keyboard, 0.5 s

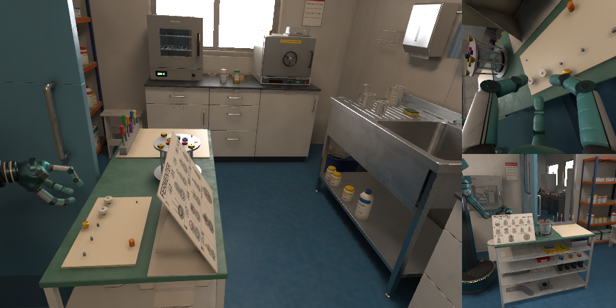R -470 521 776, 64 67 37, -58 74 -34, 43, tips 0 -30 153, 25 15 152, -26 15 153. Base. Camera 655, 2 43 90, 100 -5 0

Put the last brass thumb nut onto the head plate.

> d24 f49 s14 i5 e3 l8
